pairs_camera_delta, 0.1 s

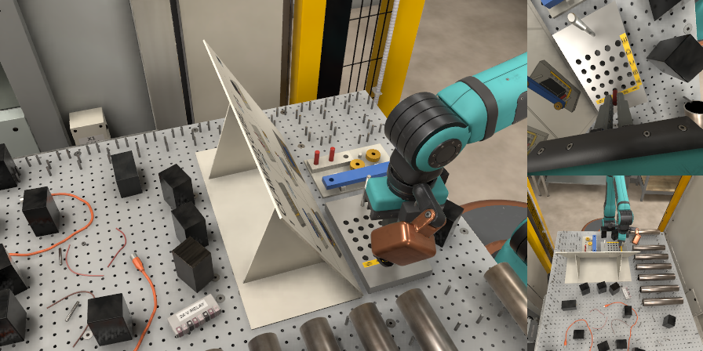R 213 97 812, 0 69 72, 99 -9 10, 9. Base. Camera 726, 0 -69 -72

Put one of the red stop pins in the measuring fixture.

position x=+0 y=+7 z=+9 grip=-9
